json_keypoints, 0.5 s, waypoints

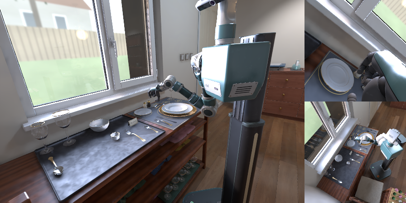R 306 -479 911, 20 -24 -95, 60 -74 31, 26, tips 16 18 107, 16 75 108, 7 44 74, -10 40 66, -22 39 59. Base. Camera 434 586 1245, -11 -95 -31, -99 13 -7
{"arm": {"points": [282.4, -450.8, 1025.2, 292.2, -462.3, 903.9, 320.1, -496.4, 918.2], "thumb": [16.0, 18.0, 107.0], "index": [16.2, 75.1, 107.6], "middle": [6.5, 43.6, 74.3], "ring": [-9.9, 40.2, 65.9], "little": [-21.6, 39.4, 59.0]}, "base": [0.0, 0.0, 0.000]}

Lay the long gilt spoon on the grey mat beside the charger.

{"arm": {"points": [282.0, -449.8, 1025.3, 292.0, -462.1, 904.1, 319.9, -496.0, 918.7], "thumb": [16.1, 18.2, 107.0], "index": [16.7, 75.0, 107.8], "middle": [6.5, 43.8, 73.7], "ring": [-10.3, 40.4, 65.7], "little": [-21.4, 39.5, 59.1]}, "base": [5.1, 2.5, 0.110]}
